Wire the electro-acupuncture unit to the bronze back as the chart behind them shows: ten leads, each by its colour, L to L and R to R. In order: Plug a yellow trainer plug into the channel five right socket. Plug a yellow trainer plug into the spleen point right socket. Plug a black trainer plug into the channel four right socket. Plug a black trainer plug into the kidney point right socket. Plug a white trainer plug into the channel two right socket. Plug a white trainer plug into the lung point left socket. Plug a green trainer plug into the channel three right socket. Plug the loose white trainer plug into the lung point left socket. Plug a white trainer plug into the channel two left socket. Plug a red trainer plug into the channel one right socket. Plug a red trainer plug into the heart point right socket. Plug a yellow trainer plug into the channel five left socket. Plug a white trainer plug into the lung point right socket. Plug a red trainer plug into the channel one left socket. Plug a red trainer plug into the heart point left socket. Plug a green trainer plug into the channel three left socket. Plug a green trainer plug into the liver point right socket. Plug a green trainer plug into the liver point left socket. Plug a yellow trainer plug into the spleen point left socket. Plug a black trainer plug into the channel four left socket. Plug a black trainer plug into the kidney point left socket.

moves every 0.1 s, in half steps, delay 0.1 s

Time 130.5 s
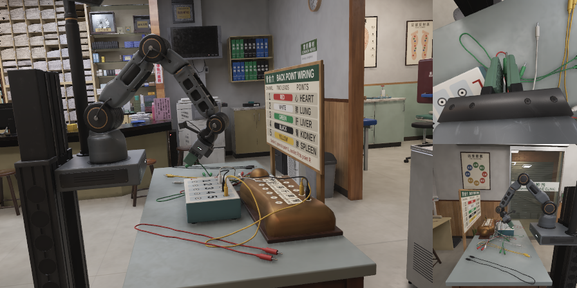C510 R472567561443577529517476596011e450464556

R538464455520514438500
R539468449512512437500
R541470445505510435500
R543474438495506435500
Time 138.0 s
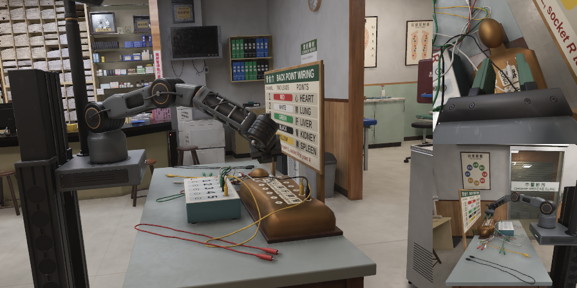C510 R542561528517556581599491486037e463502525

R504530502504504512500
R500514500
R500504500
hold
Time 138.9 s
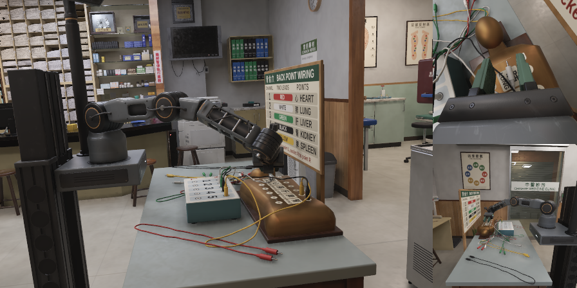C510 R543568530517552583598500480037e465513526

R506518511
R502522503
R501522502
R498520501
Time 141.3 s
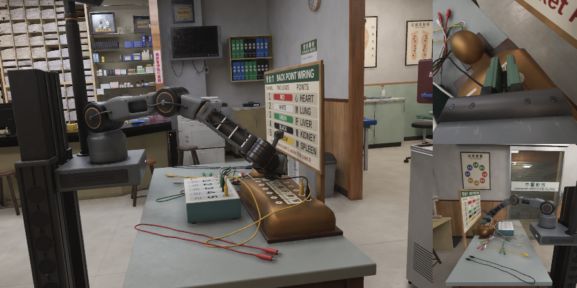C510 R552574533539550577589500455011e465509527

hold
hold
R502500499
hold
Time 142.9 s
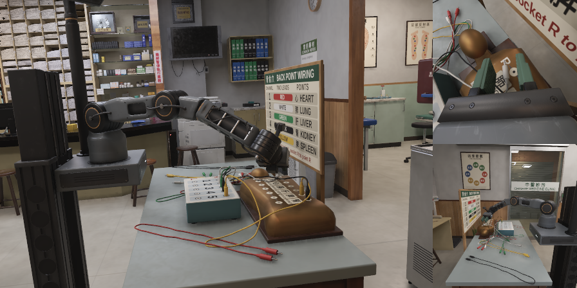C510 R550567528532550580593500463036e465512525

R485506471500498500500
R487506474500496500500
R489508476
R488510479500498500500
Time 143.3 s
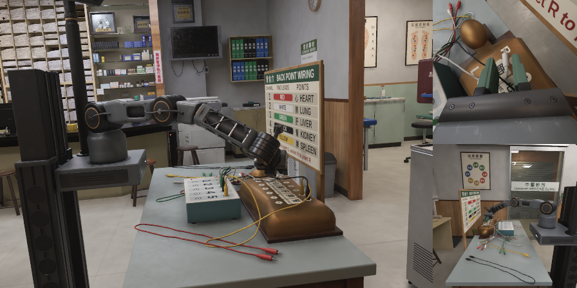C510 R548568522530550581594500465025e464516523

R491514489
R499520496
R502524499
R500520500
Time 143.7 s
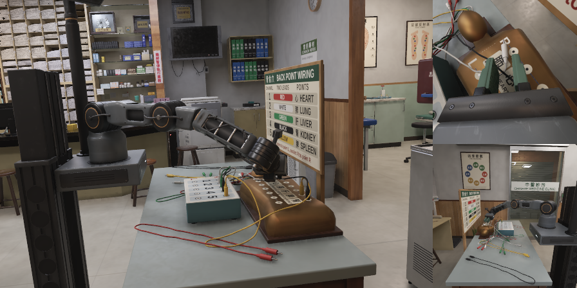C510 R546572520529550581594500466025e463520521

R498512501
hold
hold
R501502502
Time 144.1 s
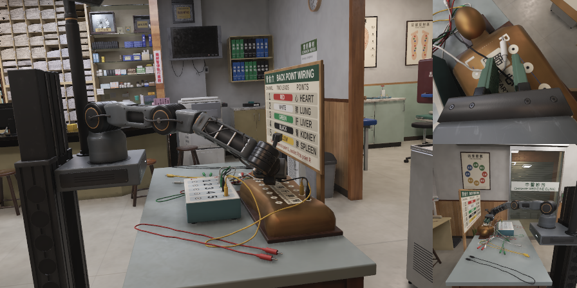C510 R546574520530550581594500466025e463523521

R505502509
R506502518
R507502522
R509502524
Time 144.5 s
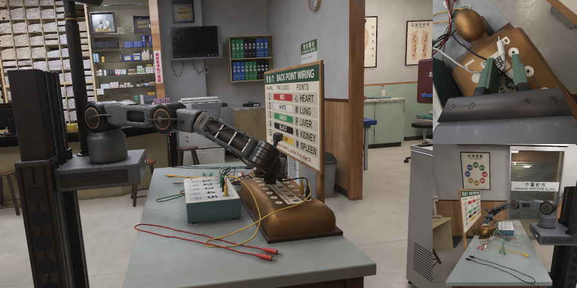C510 R547574522530550581594500466025e463522522

R509502524
R507502522
R508502519
R506504518
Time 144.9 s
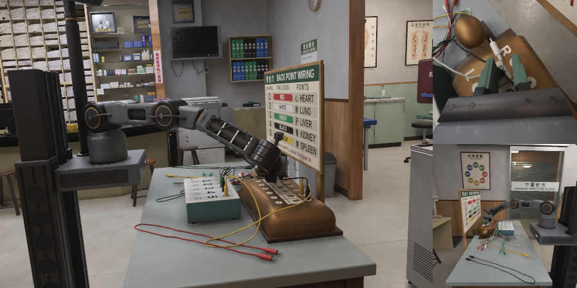C510 R549574526530550581594500466025e464520524

R504506512
hold
hold
R501504502500500500490
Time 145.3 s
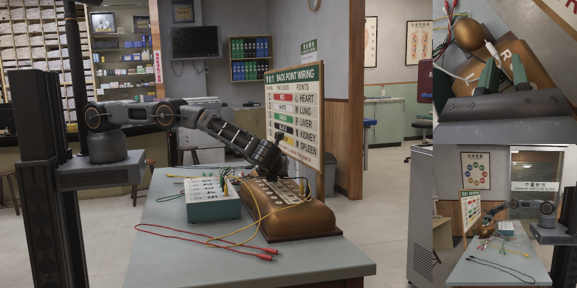C510 R549574528530550581594500466025e465519525

R501504502500500500490
R501504502500500500490
R501504502500500500490
R501504502500500500493
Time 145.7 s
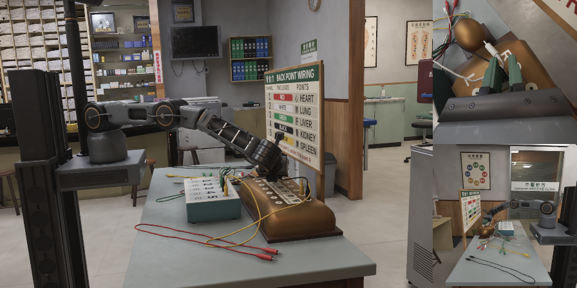C510 R549574528529550582594500466015e465520525

R501504502500500500493
R501504502500500500495
hold
hold
hold
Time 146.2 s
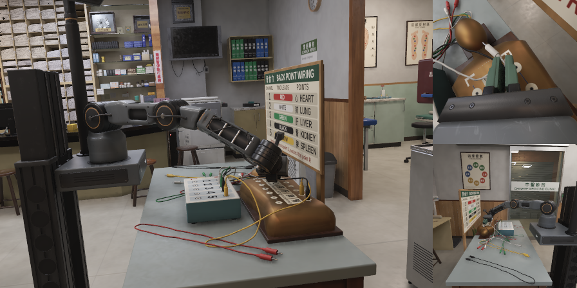C510 R549574528529550582594500467006e465520525

hold
hold
hold
hold
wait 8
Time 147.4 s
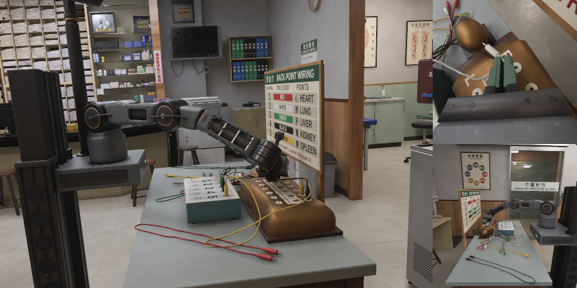C510 R549574528529550582594500467003e465520525

hold
hold
hold
hold
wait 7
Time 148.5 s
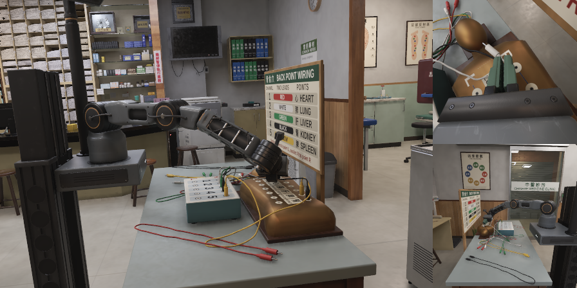C510 R549574528529550582594500467003e465520525

hold
hold
hold
hold
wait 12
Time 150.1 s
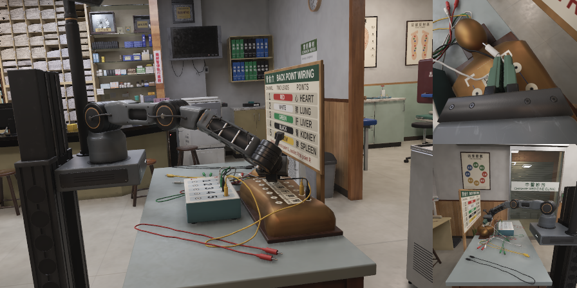C510 R549574528529550582594500467003e465520525

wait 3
R502504499498502501527
hold
R503504500499500498500
hold
hold
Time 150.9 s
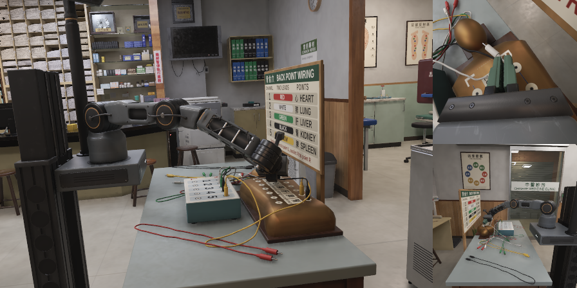C510 R549574528529550582594500466004e465519525

hold
hold
hold
R498498501
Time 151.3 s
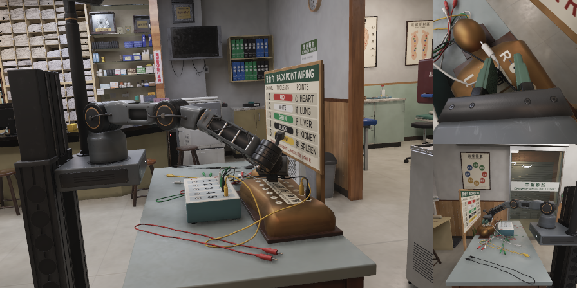C510 R550574528530550581594499466030e465520525

R498486501
R500474500
R500464500
R499464498
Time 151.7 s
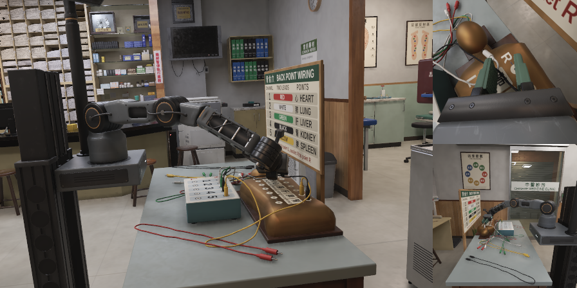C510 R549571528529550581594500466030e465516525

R500470500
R500480500
R500490500
hold
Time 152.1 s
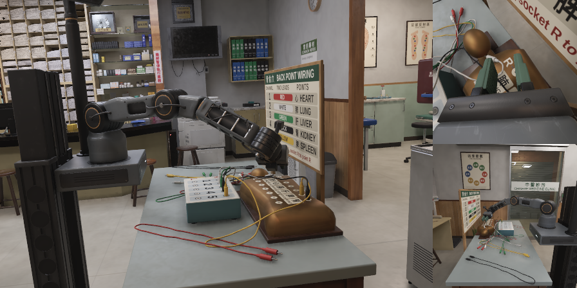C510 R549565528530550581594500466030e465511525

hold
R500494503494494499500
R499488508487488500500
R495488519479478499500
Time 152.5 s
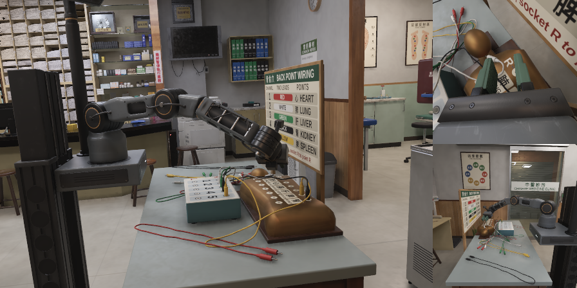C510 R549564528528551581595499468030e465511526

R490492529474470500500
R487500538468462502500
R486510544464458503500
R488518540465462505500
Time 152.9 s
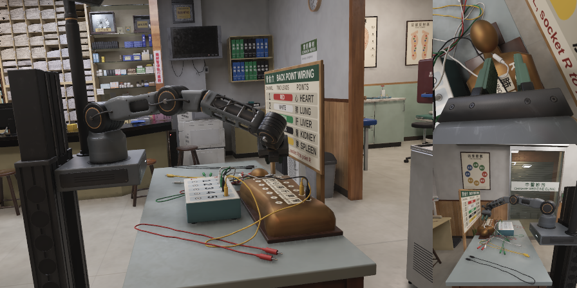C510 R547563534511566574599495489030e467509531

R489524532471468505500
R492528519478476505500
R496528511485484504500
R498516504494492502500
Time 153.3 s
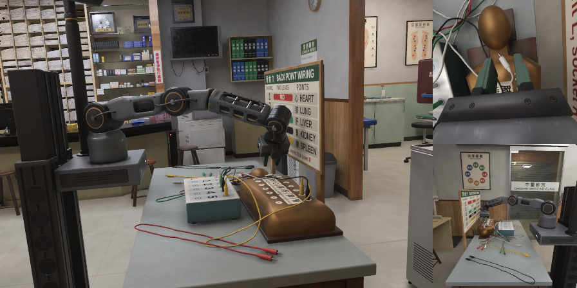C510 R545568541493581558599499514030e470511538

hold
hold
R500500500500500500500
R498502501500500500497
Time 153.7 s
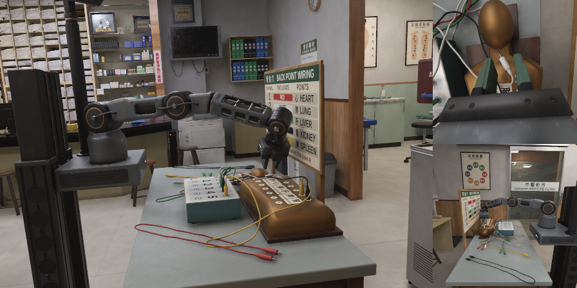C510 R545570542490583555598500518030e471513539

R495512507497500500500
R495520509496500498500
R497524510496500498500
R501524504497500500500
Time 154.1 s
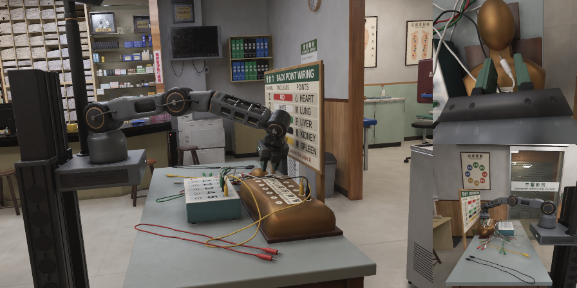C510 R544573543491584554598500518028e470510540

R502524499
R503520495
R502512496
hold
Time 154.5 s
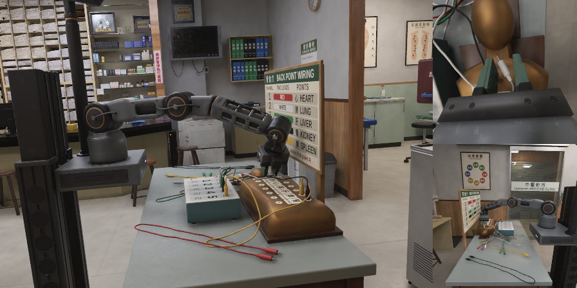C510 R545577543491584553598500518027e471514540

hold
R500500500500500500473
hold
hold
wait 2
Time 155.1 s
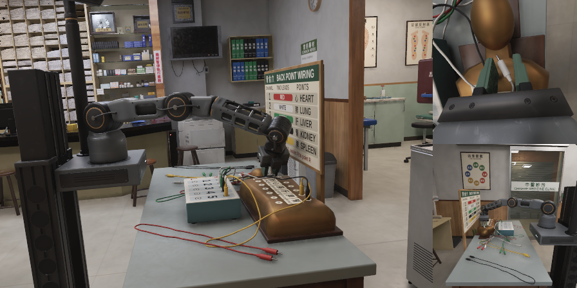C510 R545577543490584553598500518023e471514540

hold
hold
hold
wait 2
R502482499
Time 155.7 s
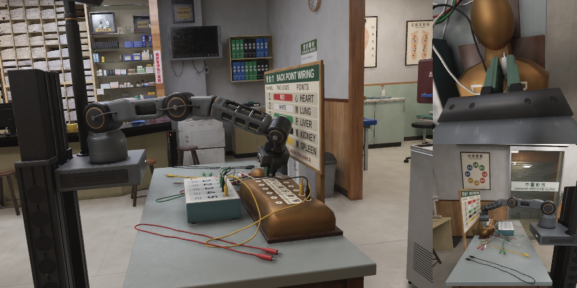C510 R545577543490584553598500518011e471514540

R502464499496500498500
R498456494482498496500
R493454488465496495500
R487454480452490487500
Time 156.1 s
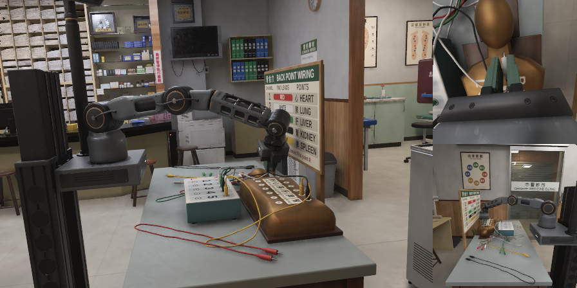C510 R545571542491587548598500518011e470507541

R482454474444484484500
R478458469441480480500
R480464468444476478500
R477468467447468475500
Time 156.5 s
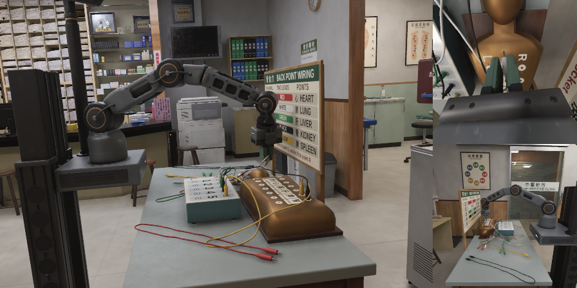C510 R541562537500599510596497528011e464483548

R477470467450464476500
R478478469456460476500
R479488471460454475500
R479502473467450478500
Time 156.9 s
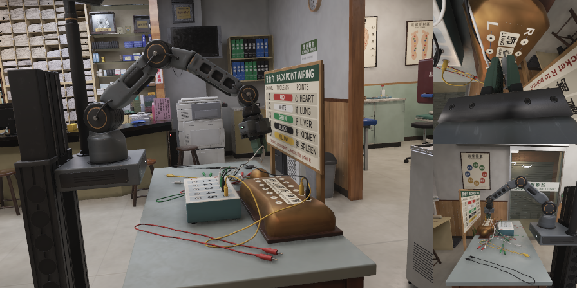C510 R536556530520595476584495553011e453468553

R477514477474448483500
R482536484483452488500
R488548489492462493500
R493546495498476497500
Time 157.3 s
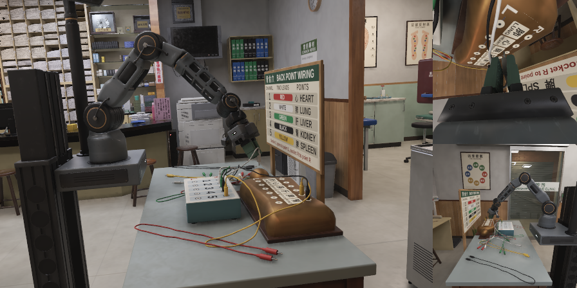C510 R532559525543585470558499581011e447462552

R497532500500486500500
R498516501
hold
R500500500
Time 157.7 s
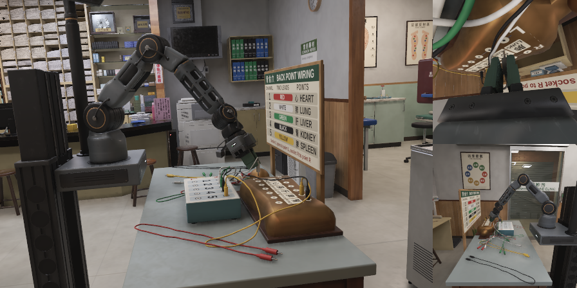C510 R531567524547584475547500588011e449465550

hold
hold
R500508503
R497518505
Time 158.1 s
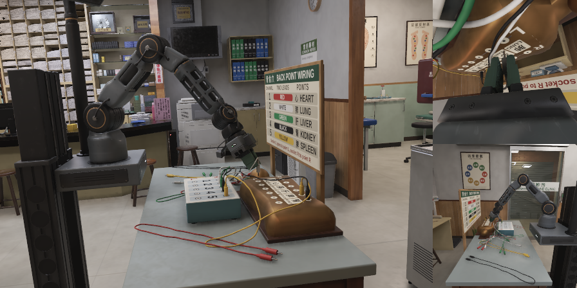C510 R531567524547584475548500588011e449465550

R497522505
R500518503
R500516500
R500514500
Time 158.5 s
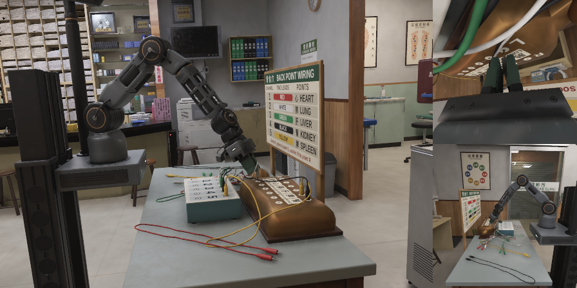C510 R531571525547584475548500588011e451466550

R500510500
hold
hold
R500514500
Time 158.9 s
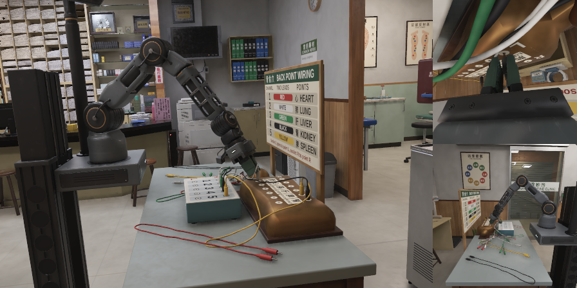C510 R531572525548584474548500588011e452467550

R500524500
R500528500
R498530501
hold
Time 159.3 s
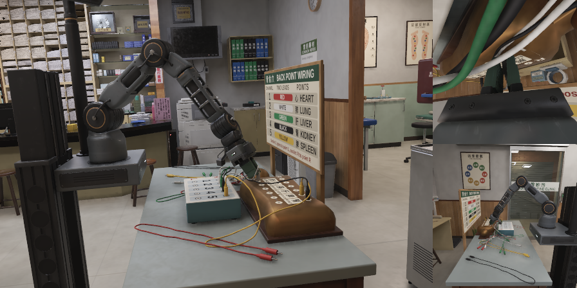C510 R531575525549583474548500588011e453468550

hold
R497510502
R497500502
R497498502
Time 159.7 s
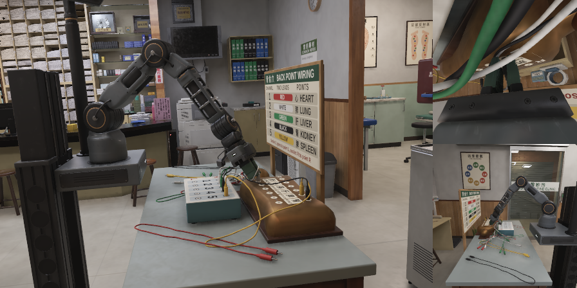C510 R531575525548584474548500588011e454469550

R498498501
hold
hold
hold
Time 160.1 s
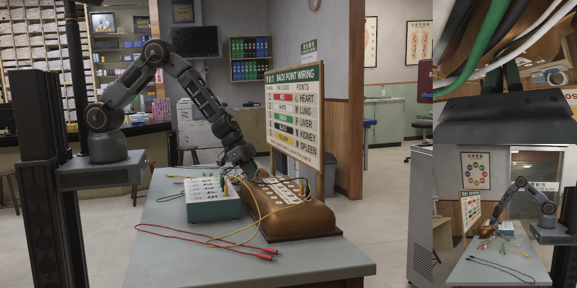C510 R531575525547584474548500588011e453469550

R498500501500500500510
R498500501500500500506
hold
hold
hold
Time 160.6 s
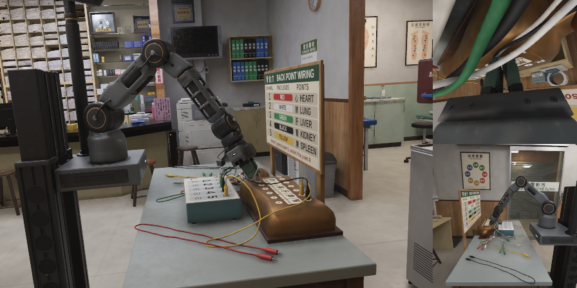C510 R531575525547584474548500588015e453469550

hold
hold
R499494498
R502490499500500500483
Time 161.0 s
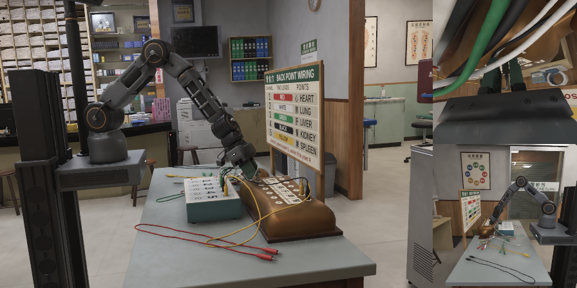C510 R531575525547584474548500588017e453469550

R502492499
hold
hold
hold
